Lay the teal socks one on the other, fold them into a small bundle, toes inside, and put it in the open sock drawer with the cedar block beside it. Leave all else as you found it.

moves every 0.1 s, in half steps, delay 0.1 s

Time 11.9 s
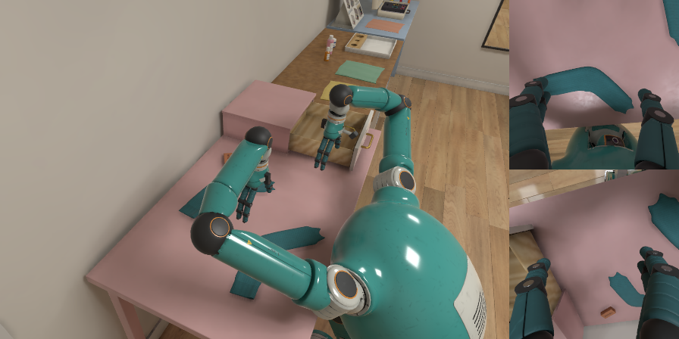C540 R569690502499600501444500417126t500425646i512574647m488574647e631658534 L504694443500600499556500583126t500575645i512426647m488426647e480649374

hold
R500494500 L500494500e491514508
R502478500e489496506 L502478500e483526518
R502462498e475500515 L500462500e482524524
R500456500500500500500e469498517 L500454500500500502500e487516527
R498456500e470494514 L500456500e491510524
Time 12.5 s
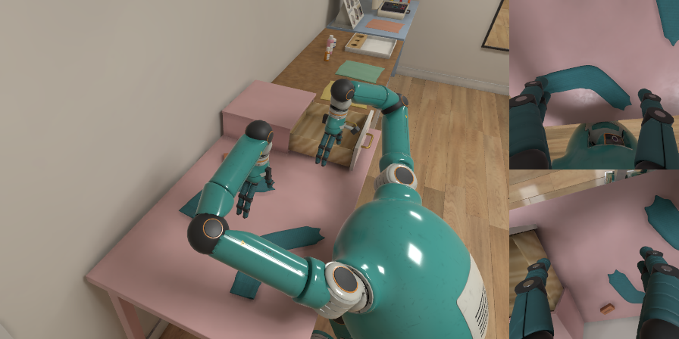C540 R569682501499600501444500417126t500425646i512574647m488574647e627658536 L504687443500600500556500583126t500575645i512426647m488426647e477654379

R498464500e481486508 L500466500e494506522
R498482500e495486503 L498484500500500498500e494514520
Le495522515
hold
L500500500
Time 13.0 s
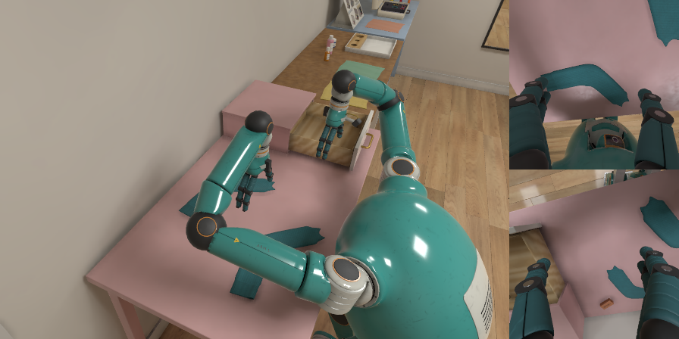C540 R569678501499600501444500417126t500425646i512574647m488574647e624655537 L504683443500600500556500583126t500575645i512426647m488426647e475657383

hold
Rt500501500i500499500m500499500 Lt500499500i500501500m500501500
R492506502500498500500t500509500i500491500m500491500 L493504504498494500500t500491500i500509500m500509500e501492496
R480514502500494500500t500512500i500488500m500488500 L482512510498484500500t500488500i500512500m500512500e502484489
R464526505500488500500t500511500i500489500m500489500 L467522517500472500500t500489500i500511500m500511500e501484484
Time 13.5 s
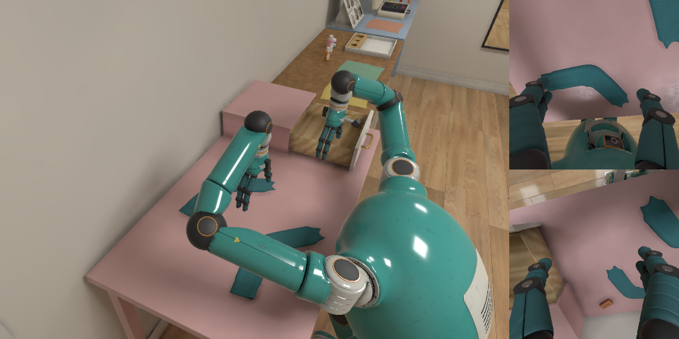C540 R567679502499600501446500416116t500432646i512566647m488566647e623656537 L502684444500600499551501586117t500568646i512434647m488434647e475656382

R450536506500484498500t500508499i500490499m500490499e468508504 L452532524502460500500t500491500i500511500m500511500e502478481
R440544506500482498500t500507500i500489500m500489500e462508504 L443538530500452500500t500493500i500511500m500511500e503480487
R438544506500480500500t500506500i500489500m500489500 L439538533500450500500t500494500i500511500m500511500e502494502
R438546506500480502500t500506500i500488500m500488500 L441538532502450502500t500494500i500511500m500511500e500506508
R438546506500480502500t500507500i500489500m500489500 L443540530502450502500t500494500i500511500m500511500
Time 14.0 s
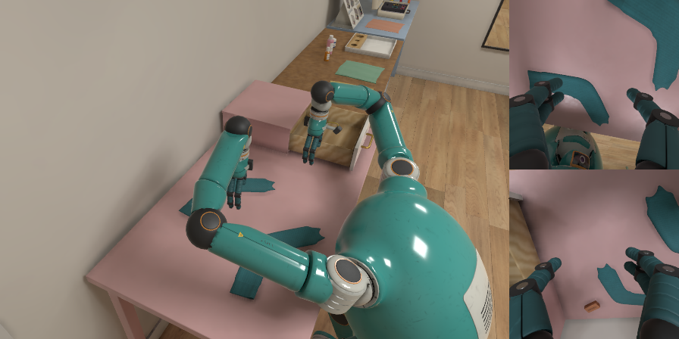C540 R551690503500600501461500408090t500444646i512550647m488550647e611660538 L488694452501600499511501599090t500556646i512449647m488449647e476653381

R438544506500480500500t500507500i500489500m500489500 L441540530500450502500t500493500i500511500m500511500
R438544506500480500500t500508500i500488500m500488500e457514499 L441540530500452500500t500492500i500511500m500511500
R438546508500480502500t500509500i500488500m500488500e462506495 L443540530500452500500t500491500i500512500m500512500
R440544508500480502500t500509500i500488500m500488500e458512494 L443538530500450502500t500491500i500512500m500512500
R440544506500480500500t500509500i500488500m500488500e456520495 L443538532502450502500t500491500i500512500m500512500
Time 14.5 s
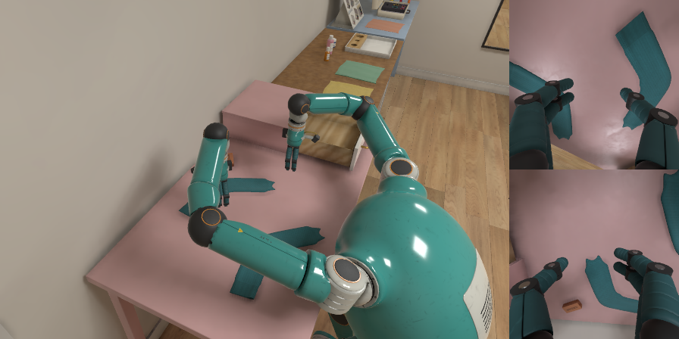C540 R535702505500600500479500402061t500455646i512533647m488533647e599664538 L472704460501600499465501594062t500545646i512466647m488466647e476658387

R438546506500480500500t500509500i500495500m500495500 L441540530502450502500t500491500i500506500m500506500
R436546507500480502500t500512500i500495500m500495500 L441540530500450500500t500489500i500506500m500506500
R438544506500480502500t500512500 L441538532500452502500t500488500
R444542507500482502500t500501499 L447536529500456502500t500499499i500503499m500503499
R452536506500484502500t500507498i500492498m500492498 L454532524500460502500t500492498i500508498m500508498
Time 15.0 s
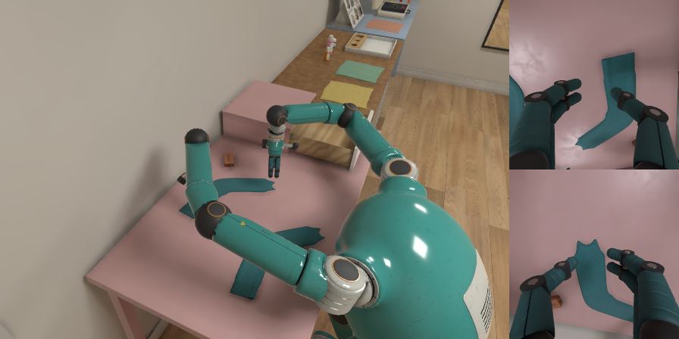C540 R518715507500600500497500400039t500469646i512526647m488526647e586671535 L456715468500600499427501569040t500531646i512474647m488474647e479664398

R462528504500488500500t500504500i500499500m500499500 L463524520500468502500t500495500i500501500m500501500
R472520504500492500500t500509499i500495499m500495499 L475518515500478500500t500491498i500505499m500505499
R482512502500494502500t500514497i500492498m500492498 L486512509500486500500t500485496i500508498m500508498
Rt500502500i500501500m500501500 L495504503t500500501i500497500m500497500
Rt500497501i500505501m500505501 L498500500t500503502i500495501m500495501
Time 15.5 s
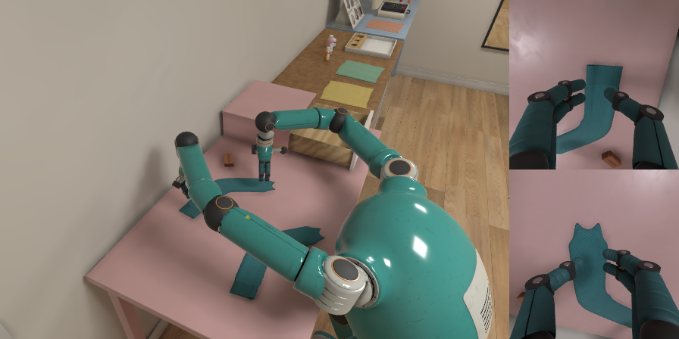C540 R511719508500600500505500400020t500481643i512518645m488518645e580674533 L450719471500600499415501553020t500519643i512482645m488482645e482667405

hold
Ri500504501m500504501
R502524502500502500500 L496524503t500501500
R507562503500504500500 L491560504502502502500
R507576503 L491578504
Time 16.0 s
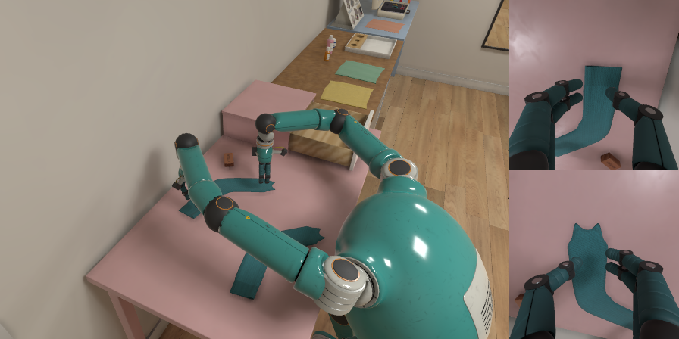C540 R512725508500600500503500400034t500474645i512525647m488525647e582677533 L449725472500600500416500554033t500526646i512475646m488475646e482670405

R504562501 L495564503
R502538500 L498538502
R502520500 L500518500
R502516502 L498508500
R500512502 L498510500
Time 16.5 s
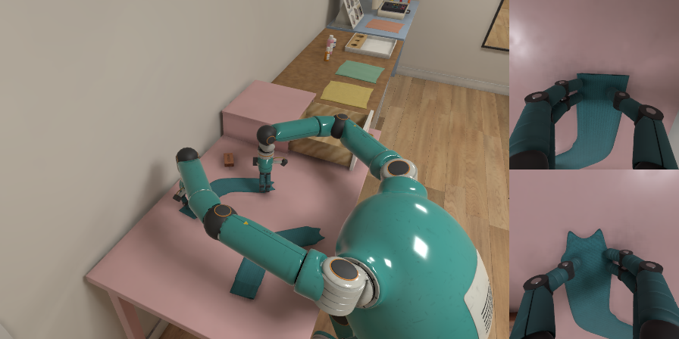C540 R512733508499600500503500400033t500474645i512524646m488524646e583681534 L448734472499600500416499554034t500526646i512475646m488475646e481675405

R500508502
Ri500502501m500501501 L500508500
R500506502t500500501m500502501 L500506500
Ri500502500
Rt500500501 Lt500501500
hold
Li500499501
Ri500499500
Rt500501500m500500501 Li500500501m500500501
Rt500505500i500495500m500495500 Lt500496500i500504500m500504500
R502506500 Li500505500
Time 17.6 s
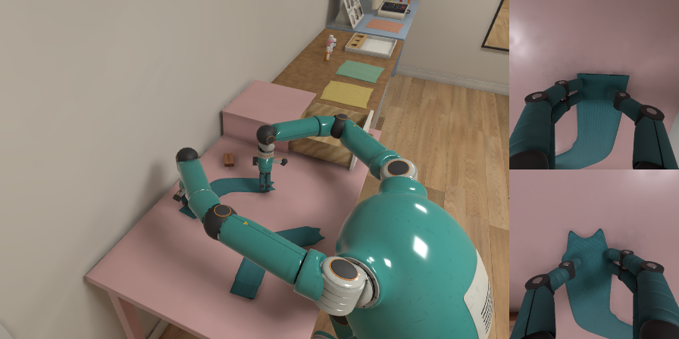C540 R512733508499600500503500400032t500475646i512524646m488524647e582681534 L448734472499600500416499554033t500526645i512476647m488476647e481675405

Rt500505500i500495500m500494500 Lt500495500m500505500
Rt500505500i500495500m500494500 L498506500t500495500i500505500m500505500
R500504500t500505500i500495500m500495500 Li500504500m500505500
Rt500505500i500495500m500495500 Lt500496500i500504500m500505500
Rt500505500i500495500m500495500 Lt500496500i500504500m500505500
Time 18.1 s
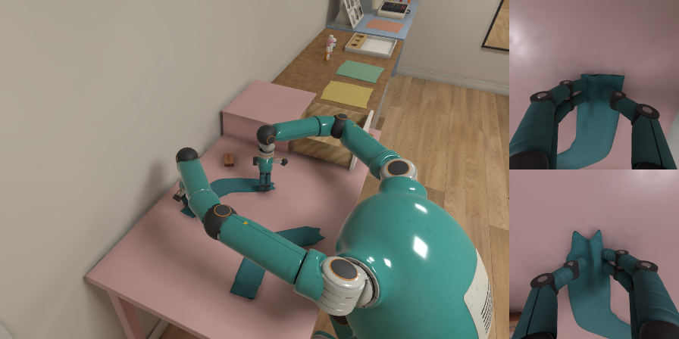C540 R512733508500600500503500400017t500483645i512517646m488517647e582681534 L448734472499600500416499554020t500520645i512482646m488483646e481675405

Rt500505500i500495500m500495500 Lt500496500i500504500m500504500
R500506500t500505500i500495500m500495500 Lt500496500i500504500m500504500
Rt500505500i500495500m500495500 L500508498t500496500i500504500m500504500
Rt500504500i500495500m500495500 Lt500496500i500504500m500504500
Rt500504500i500495500m500495500 Lt500496500i500504500m500504500
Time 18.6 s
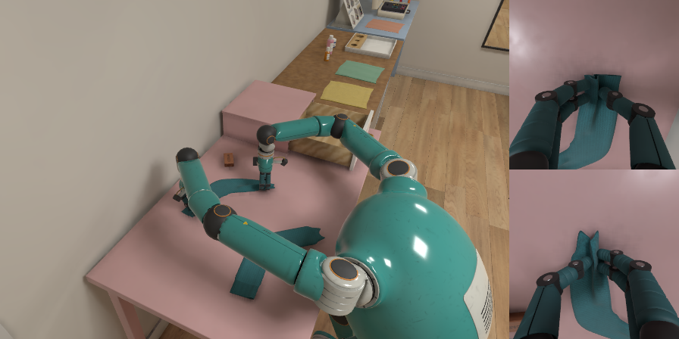C540 R512733508500600500503500400004t500489645i512511647m488510647e582681534 L448735472499600501416499554009t500514645i512488646m488488646e481675404

Rt500504500i500495500m500495500 L500506500t500496500i500504500m500504500
Rt500504500i500495500m500495500 Lt500496500i500504500m500504500
Rt500500501i500495500m500495500 Lt500496500m500504500
R498506502i500494500m500494500 L500508498i500504500m500504500
R498506502t500500499i500493499m500493499 Lt500496500m500505500
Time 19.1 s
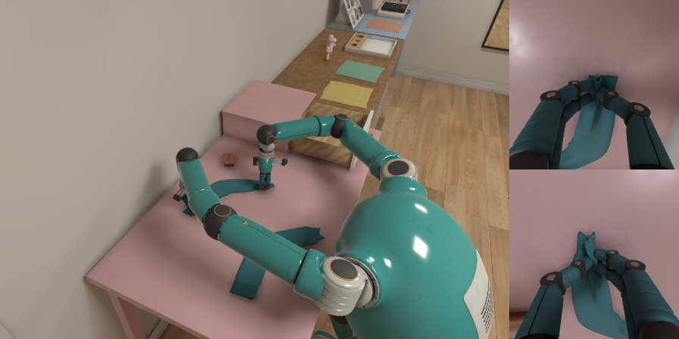C540 R512732508500600500503500400000t500490646i512506648m488506648e582681534 L448735472499600501416499554000t500509645i512493646m488493647e481675405

R500506502t500508497i500493497m500493497 Li500504500m500505500
Rt500520490i500486492m500486492 Lt500501500i500504500m500505500
Rt500529484i500480488m500480488 L500508498t500501500i500505500m500501499
R500504502t500529483i500479488m500478488 Li500506500m500501499
L498506500t500493497i500504497m500506497
Lt500483492i500511494m500514494
R498506500 Lt500474485i500518489m500521489
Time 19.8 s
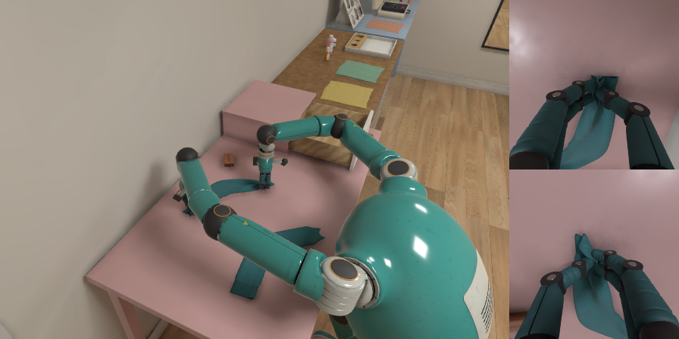C540 R512733508500600500503500400000t500492645i512504647m488504647e582681534 L448734472499600500416499554000t500509645i512496646m488495647e481675405

Lt500473484i500520488m500522488
L500506498i500519489
Lt500475485
hold
hold
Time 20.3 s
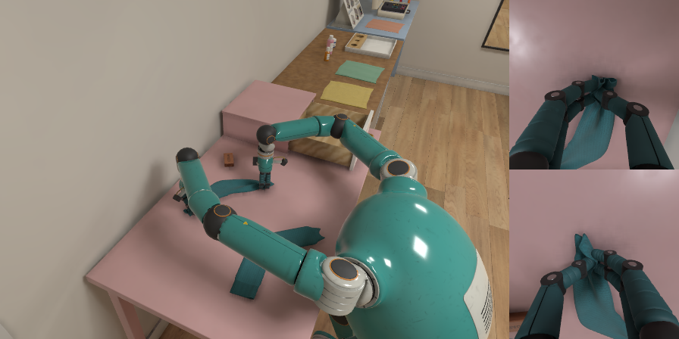C540 R512733508500600500503500400000t500492645i512504647m488504647e582681534 L448735472499600501416499554000t500508645i512497646m488496646e481675405

R500486502 L500484498
R500462502 L500460498
R500428500 L502426498
R501406496 L503400495
R501394494 L505390493
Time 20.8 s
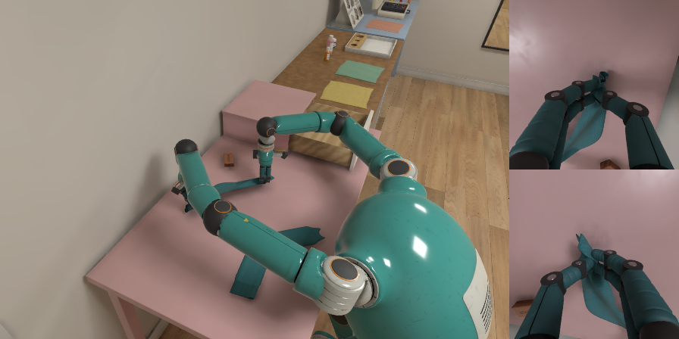C540 R513716508500600500503500400000t500492645i512504647m488504647e582675533 L448717471499600500416499554000t500508645i512497646m488496646e482668405

R502400491e494440489 L506396491e511470502
R505420493e500436490 L504414491e515456503
R503442495e500448490 L502440491
R502470498e501472494 L501466496
L502492500
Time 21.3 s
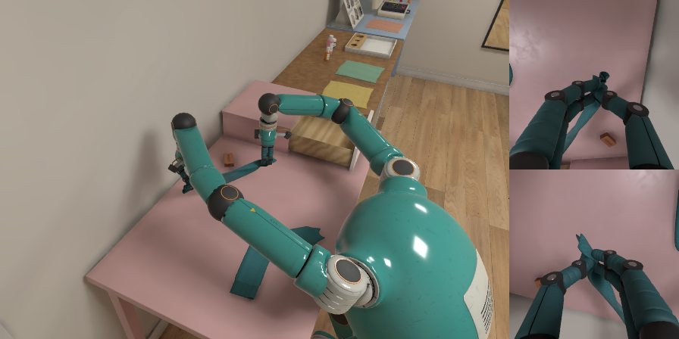C540 R513700506500600500503500400000t500492645i512504647m488504647e581662531 L449700469499600500416499554000t500508645i512497646m488496646e485658405

hold
R500500500
hold
hold
hold
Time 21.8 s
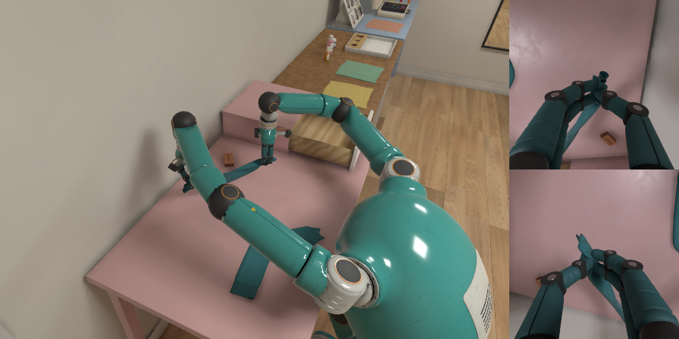C540 R513700506500600500503500400000t500492645i512504647m488504647e581662531 L449700470499600500416499554000t500508645i512497646m488496646e485658406

hold
hold
hold
hold
hold
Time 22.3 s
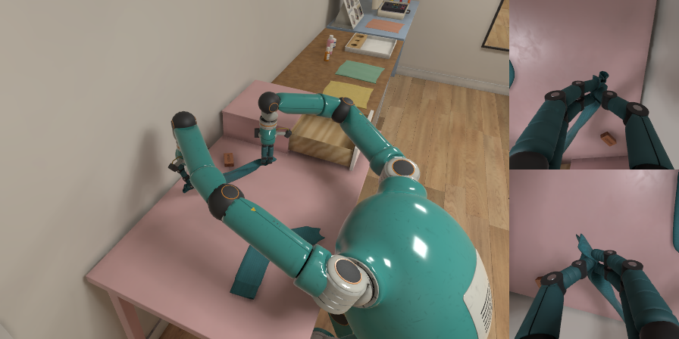C540 R513700506500600500503500400000t500492645i512504647m488504647e581662531 L449700470499600500416499554000t500508645i512497646m488496646e485658406

hold
hold
hold
B500498503
B499493511
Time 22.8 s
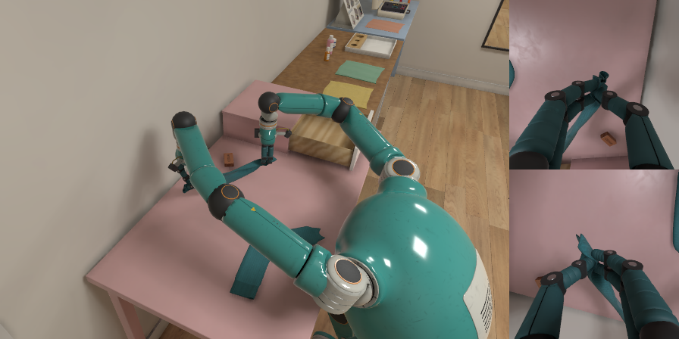C540 R513700506500600500504500400000t500492645i512504647m488504647e581662531 L449700469500600500416499554000t500508645i512497646m488496646e485658405

B497487521
B496480530
B495475538
B494470545
B494468550
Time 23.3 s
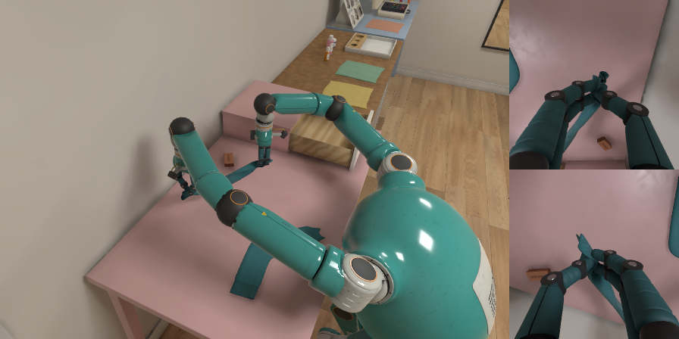C540 R508700502500600500517500402000t500492645i512504647m488504647e573662535 L450700457499600500409499542000t500508645i512497646m488496646e493658399

B494466553
B494465555
B494465554
B495466551
B495470546
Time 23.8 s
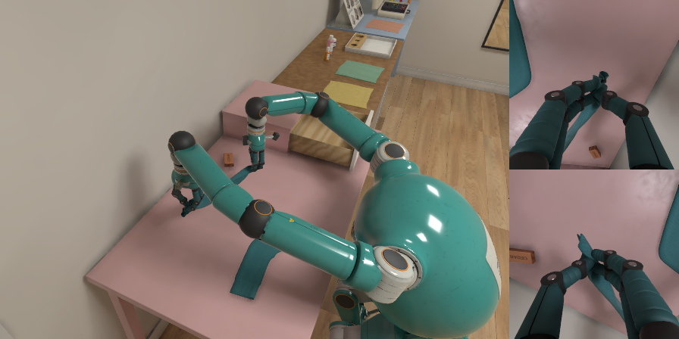C540 R502700495500600500537500407000t500492645i512504647m488504647e558662541 L453700439499600500403499523000t500508645i512497646m488496646e507658391

B495474541
B496479532
B497485524
B498491514
hold
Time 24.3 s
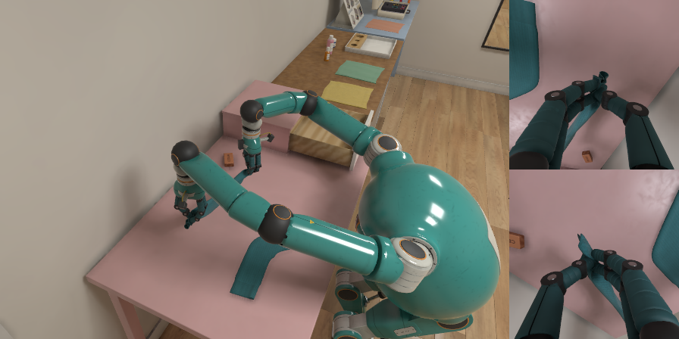C540 R499700492500600500545500411000t500492645i512504647m488504647e550662542 L456700432499600500401499514000t500508645i512497646m488496646e516658388

hold
B500500500
hold
hold
hold
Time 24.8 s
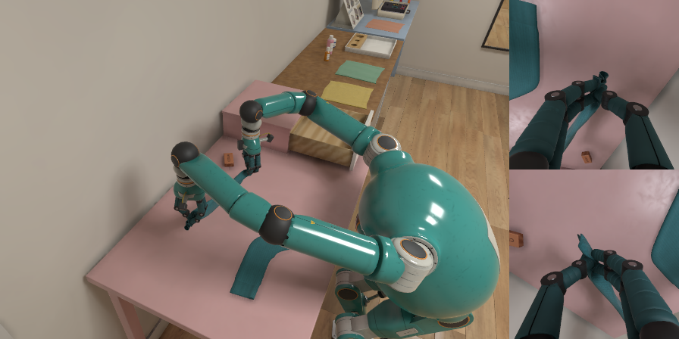C540 R499700491500600500545500411000t500492645i512504647m488504647e550662543 L456700431499600500401499514000t500508645i512497646m488496646e516658388

hold
hold
hold
hold
hold
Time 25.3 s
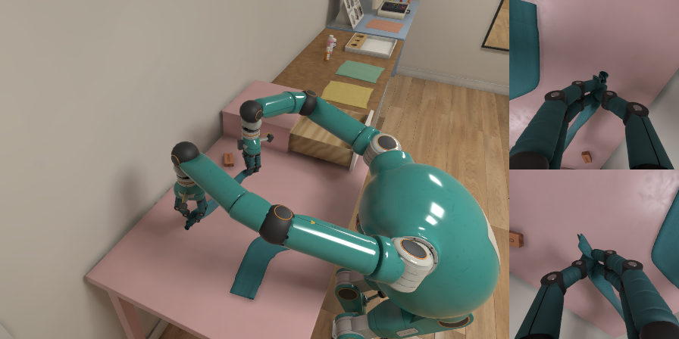C540 R499700491500600500545500411000t500492645i512504647m488504647e550662543 L456700431499600500401499514000t500508645i512497646m488496646e516658388

R514500489500502500500 L509500492500502500500
R529498474500506500500 L521498483500506500500
R549498458500508500500 L535498472500508500500
R564496444500510500500 L546496466500510500500
R571496439500512500500 L550496463500512498500
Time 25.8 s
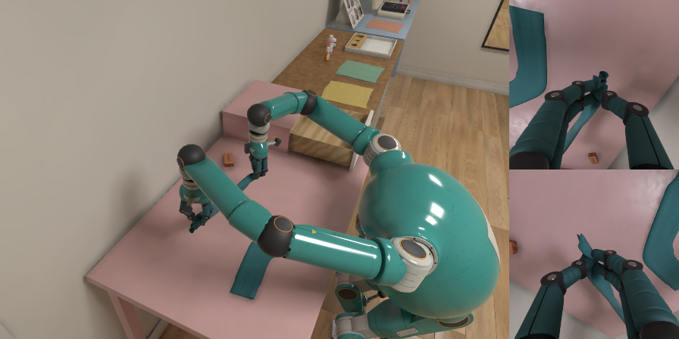C540 R511699481499600500539500408000t500492645i512504647m488504647e550661543 L465700425499600500402499520000t500508645i512497646m488496646e515657374

R571496439500512498500e496484489 L552498463500514498500
R569498439500512498500 L551498461500514498500
R568498441500512498500 L548498464502512498500
R556498452500510498500 L539498472502510498500
R540498465500508500500 L529498480500508498500
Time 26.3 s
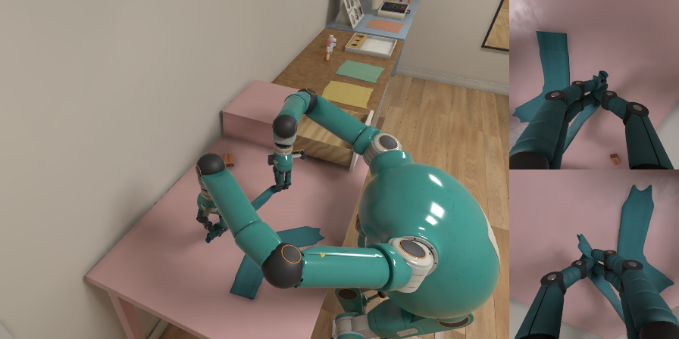C540 R528699467500600501529501404000t500492645i512504647m488504647e548657538 L477699416500600500405500531000t500508645i512497646m488496646e518656357

R519500484 L514500489
R505500495 L504500497
R500500500
hold
hold
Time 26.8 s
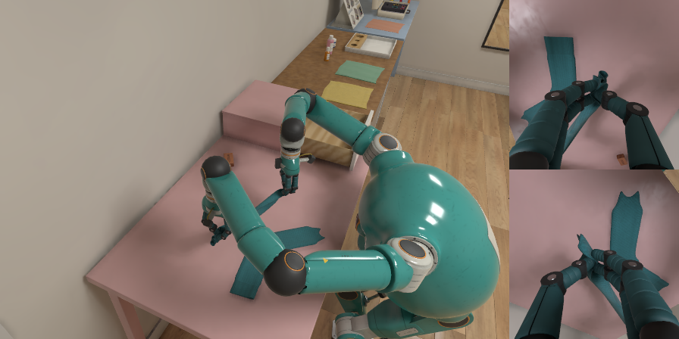C540 R530699465500600500528500404000t500492645i512504647m488504647e547656536 L478699415500600500405500532000t500508645i512497646m488496646e519656355

hold
hold
hold
hold
hold
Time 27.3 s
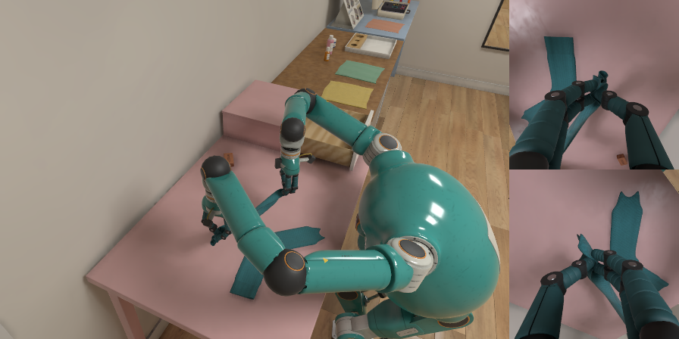C540 R530699465500600500528500404000t500492645i512504647m488504647e547656536 L478699415500600500405500532000t500508645i512497646m488496646e519656355

hold
hold
R500502500 L500502500
R502514500 L502516500
R508530498 L505534497
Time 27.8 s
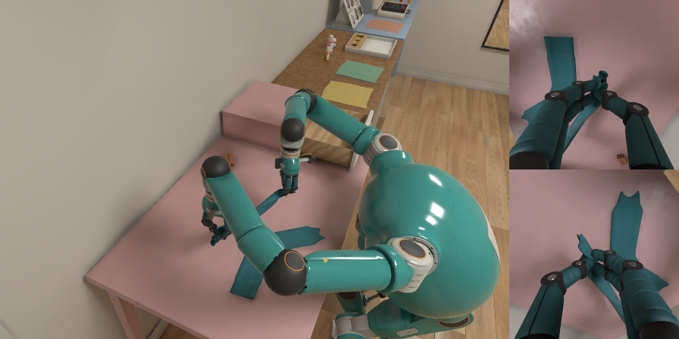C540 R530700465500600500528500404000t500492645i512504647m488504647e547657536 L478700416500600500405500532000t500508645i512497646m488496646e519657355

R518548490 L512552489
R529558480e491518496 L520564480
R538556468 L532562467
R544548456 L542552457
R547542452 L547546452
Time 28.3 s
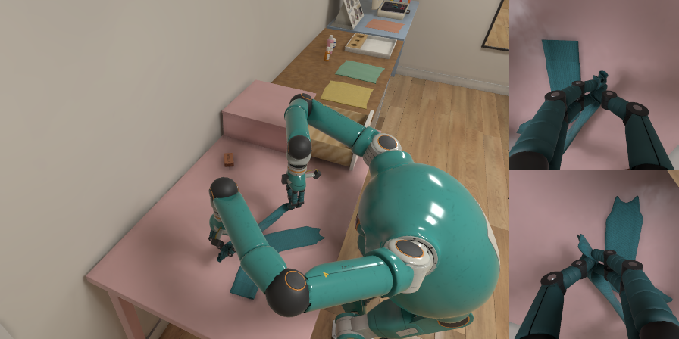C540 R539715457500600500528501404000t500492645i512504647m488504647e543662533 L487717408500600500405500532000t500508645i512497646m488496646e522663344

R547542452 L547544450500500500500
R547540452 L547542450
R546536454 L547540450e536502446
R539536461 L541538459
R531536471 L531536469
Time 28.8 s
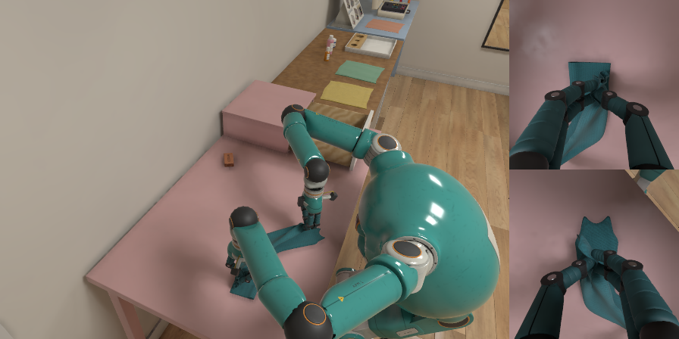C540 R550725446500600501528501404000t500492645i512504647m488504647e536666520 L498727396500600500405500532000t500508645i512497646m488496646e530665329

R515534485 L517536482
R505528493 L505530493
R502516500 L500516500
L500504500
R500500500
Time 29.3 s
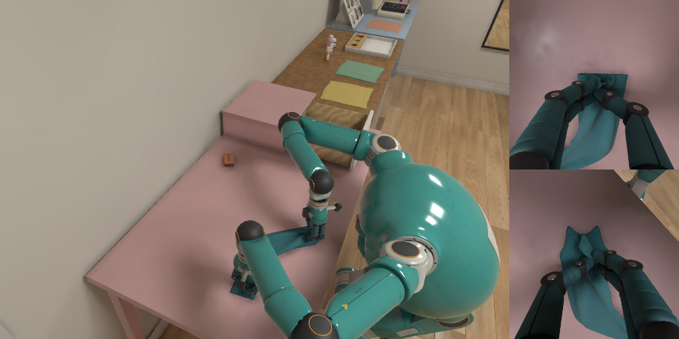C540 R552731444500600500528500404000t500492645i512504647m488504647e534670517 L500733393500600500405500532000t500508645i512497646m488496646e532667326

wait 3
Rt500526484m500479488 Li500518490m500520489
Rt500515491i500491494m500490494 Lt500486492i500508495m500510494
Rt500492498i500512499m500511499 Lt500506499i500489500m500490499
Rt500476500i500523500m500523500 Lt500521501i500476501m500477500
Rt500472501i500524501m500524500 Lt500524501i500476501m500477500
Ri500523501m500523501 Li500480501m500480501
